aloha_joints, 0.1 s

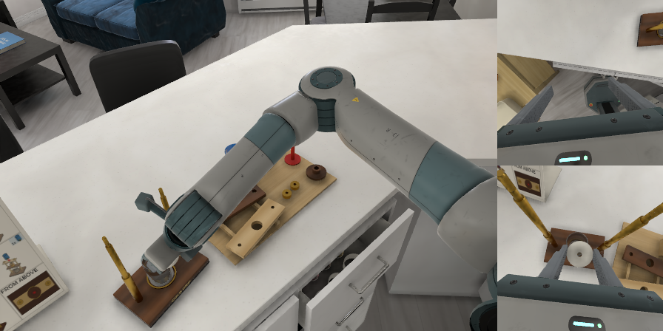R joints 92 33 -100 115 -124 80 90, 667 -128 133, 52 -3 -85, -6 -100 1, 58. L joints 109 46 -96 103 105 -95 57, 590 261 276, 0 0 -100, 0 -100 0, 128. Torso joints 798. Base. Camera 230 130 829, 43 -58 -70, -84 -54 -7
[1.909, 0.797, -1.678, 1.796, 1.827, -1.650, 0.998, 1.00, 1.606, 0.573, -1.740, 2.004, -2.171, 1.404, 1.576, 0.45, 0.798, 0.000, 0.000, 0.000]

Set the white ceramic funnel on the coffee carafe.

[1.909, 0.798, -1.677, 1.798, 1.828, -1.650, 0.999, 1.00, 1.594, 0.537, -1.730, 1.901, -2.170, 1.372, 1.528, 0.43, 0.798, 0.000, 0.000, 0.001]
